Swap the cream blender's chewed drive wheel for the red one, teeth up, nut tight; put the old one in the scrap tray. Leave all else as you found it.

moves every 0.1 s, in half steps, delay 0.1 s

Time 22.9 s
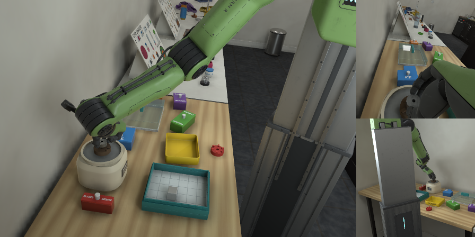C533 R456635420469593520549498587022t515529623i524566625m506565624r490540564e513570431

R500500502497482494500t502518495i498491498m500490497r500500497
R498500504495464486500t502519494m500490496r500500497
R497500506494434476500t502521493i499489497m500489496r500501497
R495500507495410468500t501520494i499490497m500490496
R494500505497398468500
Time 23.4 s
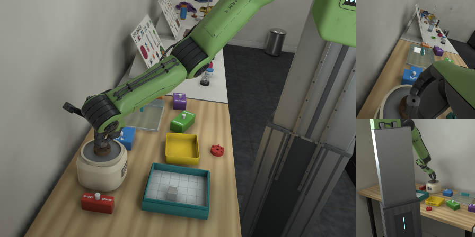C533 R456635420475596509524497597021t516529624i523565625m506564625r490540559e515571437

R494500503501396472500t500518495i499492498m500491497r500501498
R494500501506394477500t500516495i499493498m500492497
R494500501510394481500t500515496i499494499m500493498
R496502498515394485500t500513497i499495499m501494498r500501499
R498502496517396488500t500512497i499496499
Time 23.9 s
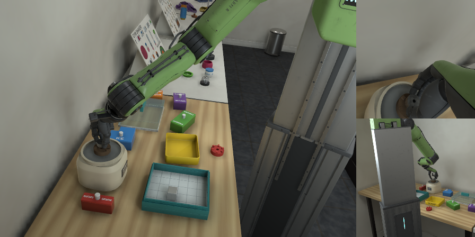C533 R456635421497600499435498576021t516529624i524564625m505564625r490542557e519568458

R498502496519396492500t500510497i499497499m500495498r500501499
R500502496520396496500t499508498i499498499m500496498
R502502496522396502500t499507498m500497498
R504502496523394506500t499509498m500496498
R504502498523396510500t500513496i500495499m500494497
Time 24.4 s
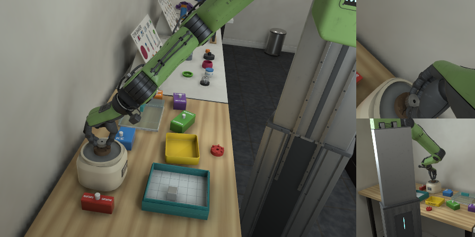C533 R456635420496599516401497490022t515528624i523565625m506565625r490543556e520559473

R506502499523396514500t501518495i499493499m500491497
R506502499522396518500t501520494i499493498m500491496
R506502501518400522500i499493498m500490496
R504500502514420521500t500518495m500491496
R502500502507450515500t500513497i499496499m500494498
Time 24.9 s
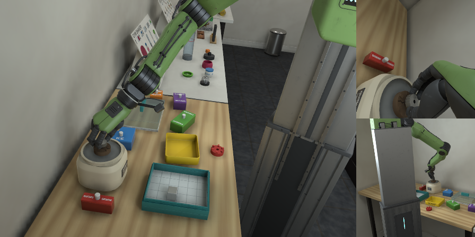C533 R457635420464591518451497413021t515528624i523564625m506564625r490543556e518548483

R500500500500490502500t500504499i500498500m500498500
R496500498495528490500t500499500i500501500m500502501
R491500495490566481500t500498500i500502500m500503500
R492500497484592477500t500498500i499504500m500504500
R494500497480604480500t500497500i500504500m500505500
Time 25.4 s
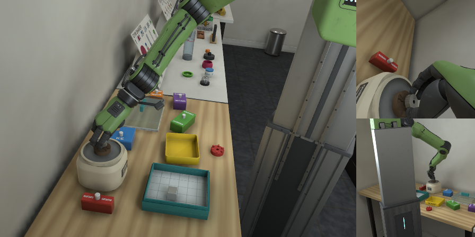C533 R456635420464592517450497414025t515525624i524565625m506565626r490543556e517548483

R494498499478604484500t500495500i500506500m500507500r500498504
R494498501477604488500t500496500i500505500r500499505
R494498503477604492500r500500507
R494498505478606496500r500499506
R496498504478606502500r500499505
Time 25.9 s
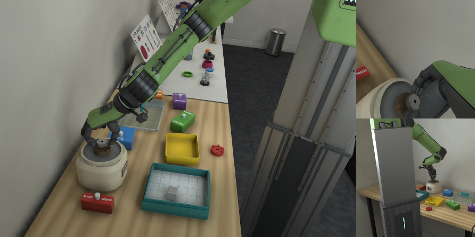C533 R456635420496599515400497491037t515521624i523572625m506573625r490542561e520559473

R498496504480604506500
R501498506485604509500
R501498506485604513500i500501500
R502498504490604517500
R504498502492606521500
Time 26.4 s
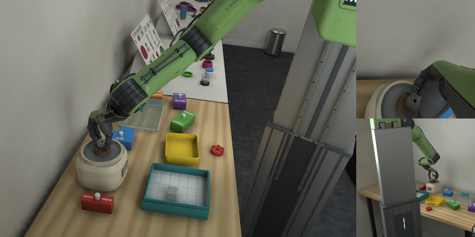C533 R456635420497600499436499577038t515520624i523573625m506573625r490541565e519568457

R504500500496604526500t500504500i500497500m500496500
R504500498501604530500t500505500i500491500m500495500
R506500495505600532500t500505500i500496500m500495500
R504498496507580528500t500504500i500496500m500495500
R504498498506550520500t500504500i500497500m500496500
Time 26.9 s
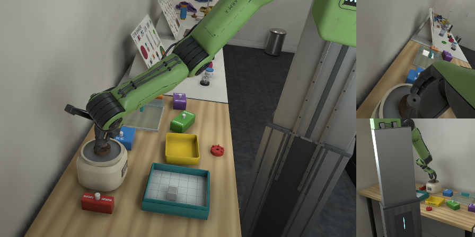C533 R456635420475596510525497597029t515525624i523568625m506569625r490541565e515571437

R500498502501510506500t500502499i500499500m500499499
R500500504497472490500t501508498i500496499m500496498r500500499
R497498506494436476500t501516495i499492498m500493497r500500497
R495498507495410468500t501520494i499490497m500491497
R494498505497398468500r500500497
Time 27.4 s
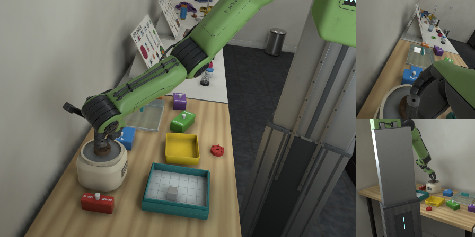C533 R456635420475596509524497597022t516529624i524566625m506566625r490541564e515571437

R494498505501394472500t501520494i499491498m500490497r500500497
R494500503506394477500
R496500500510394481500r500500497
R496500498515394485500t502520494m499492497
R498500496517394488500t501517495i499494498m499493497r500501497
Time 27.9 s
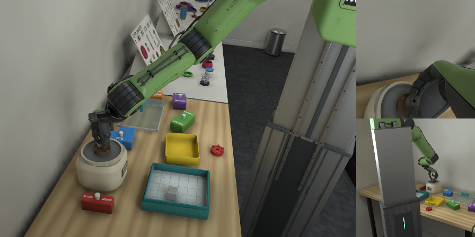C533 R456635421497600500435498576021t515529624i524564625m507565625r490541560e519568458

R498500496519394492500t501515496i499495499m500494498
R500502496520394496500t500512497i499496499m500495498r500501498
R502502496522394502500t500511497i499497499m500496498r500501499
R504502496523394506500t499510497m500497498r500501499
R504502496523394510500i499497499
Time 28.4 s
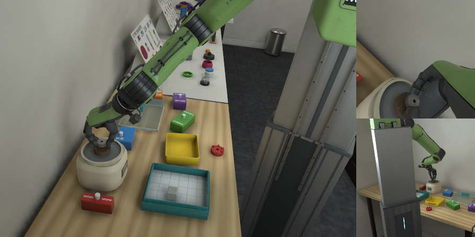C533 R456635420496599516401497490022t516528624i524565625m506565625r490542557e520559473

R506502497521396514500t499511497m500496498
R506502499522396518500t500517495i499494499m500493498
R506502501520398522500t501521493i499492498m500491496
R506500501514420521500t501522493
R502500502507450515500t501517495i499493498m500493497
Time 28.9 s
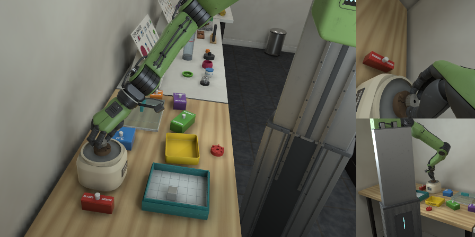C533 R457635420464591518450497413021t515528624i523564625m506565625r490543556e518549483

R500500500500490502500t500506499i500498500m500498500
R496500498495526490500t500499500i500501500m500501500
R493500495488564481500t499498500i500502500m500503500
R491500495484590477500t500497500i500504500m500504500
R492498497480604480500t500496500i500504500m500505500
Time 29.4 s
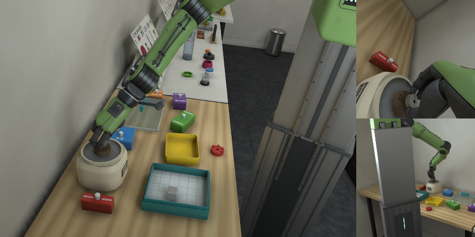C533 R456635420464592517450497414025t515526624i524566625m506566625r490543556e518548483

R492498499478606484500t501495500i500506500m500506500r500498504
R494498501477604488500t500496500m500505500r500497506
R496498502477604492500i500503500r500497507
R496498504478606496500i500502500r500499506
R497498506478604502500
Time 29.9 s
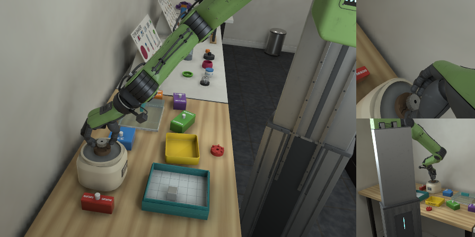C533 R456635420496599515400497492037t515520624i524572625m506573625r490540562e520559473

R497496506480604506500
R499496506485604509500r500501501
R502498504485606513500
R504500502488604517500r500500501
R504498502492604521500
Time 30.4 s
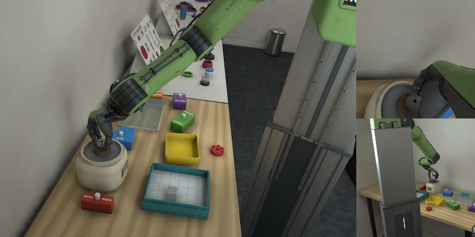C533 R456635420497600499436499577039t515520624i524573625m506574625r490540566e519568457

R504498500496604524500t500504500i500497500m500496500
R504500500501604530500t500505500i500491500m500495500
R504500498505600532500i500496500
R504498496507578528500t500504500i500496500m500495500
R504498496506552520500t500503500i500497500m500496500
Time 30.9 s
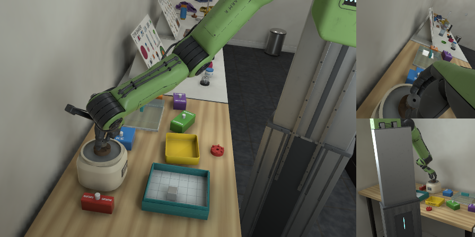C533 R456635420474596510526497597029t515524624i524567625m506569625r490540566e515571437

R502500500503526512500t500503500i500501500
Ri499500500m500499500
Rt500508498i499497499m500496498r500501498
R500498500500500500500t501511497i499495499m500495498r500500497
R500500500500498498500t501508498i500496499m500496498
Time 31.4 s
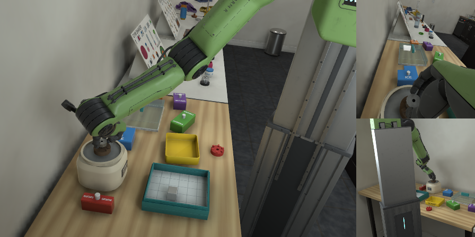C533 R456635420469593519549498587025t515527624i523567625m506566625r490540566e513570431

R500500502497484492500t501509497i500495499m500496498r500500497
R498498504495464486500t501511497i500494499m500494498r500500497
R497498506494434476500t500512497
R495498507495410468500t500514496i499492498m500492498r500500497
R495498507497398468500t500515496
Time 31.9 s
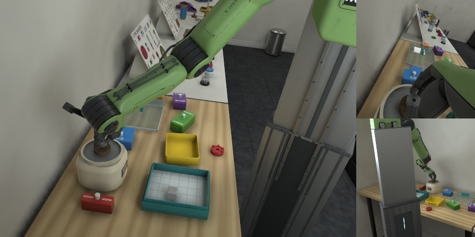C533 R456635420475596509524497597022t516529624i524566625m506565625r490540561e515571437

R494498505501394472500t501518495i499492498m500491497r500501497
R494498501506394477500t501520494i499491498m500490496r500501497
R494498499510394481500m500491496
R496500498513394485500t501518494i499493498m500492496r500501498
R498500496517394488500t501515495i499495498m500494497r500501499
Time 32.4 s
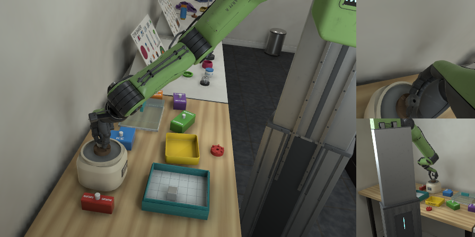C533 R456635421497600500435498576021t516528624i524564625m506564625r490541557e519568458

R498500496519396492500t500513497i499496499m500495498r500502499
R499500494520396496500t500511497i499497499
R501500494522394502500t500513496i499496499
R504502496523394506500
R504502496523394510500
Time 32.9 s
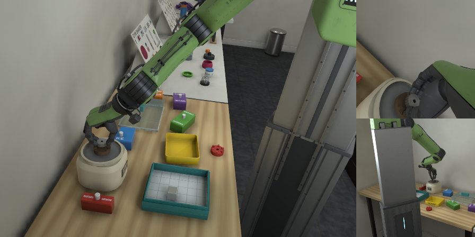C533 R456635420496599517401497490022t516528624i524564625m506564625r490543555e520559473

R506502497521396514500t500516495i499495498m500493497
R506502499522396518500t500519494i499493498m500492496
R506502501520400522500t501520494m500491496
R506500501514422521500t501521493i499492498
R504500502507450515500t501516495i499494498m500493497
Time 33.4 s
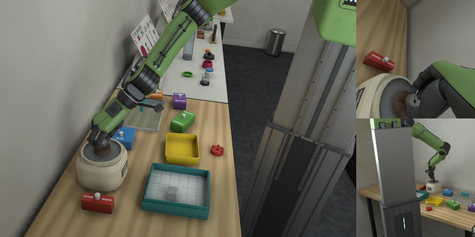C533 R456635420463591518451497413021t516528624i524564624m506564625r490543555e518548483

R500500498500490504500t500505499i499498500m500498499
R498500496495528490500t500499500i500501500m500501500
R493500495488566481500t500498500i500502500m500502500
R492500497484592477500t500498500i500504500m500504500
R492498499480602480500t501497500i500505500m500505500
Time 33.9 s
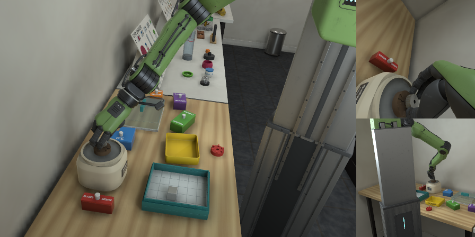C533 R456635420464592518449497414025t515525624i524565624m506566625r490543555e518548483

R492498499478604484500t500495500i500505501m500507500r500498504
R494498501477606488500t500496500i500504501r500497506
R494498503477606492500i500503501r500497507
R494496505478604498500i500502500r500499506
R496498504478604502500r500500505
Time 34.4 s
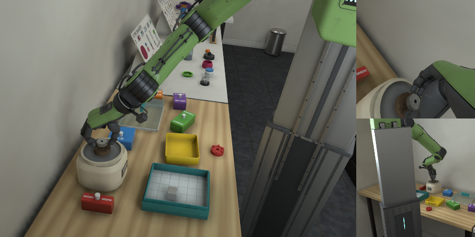C533 R456635420496599516400497492037t515521624i524572625m506573625r490540561e520559473

R499498506480604506500i500501500
R501498506483606510500
R502498504485606513500
R504498502490604517500
R504498502494604521500
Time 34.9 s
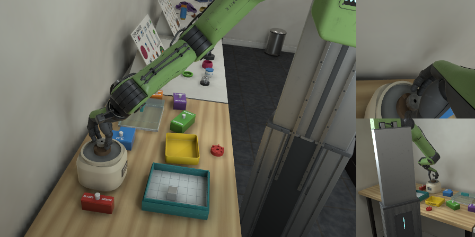C533 R456635420497600499436499577038t515521624i524573625m506574625r490540566e519568457

R504498500496604526500t500503500i500496500m500496500
R504500500501604530500t500504500i500495500m500495500
R504500498505600532500i500495500
R504500496507578528500t500503500i500495500m500495500
R504500496506550520500t500503500i500496500m500496500
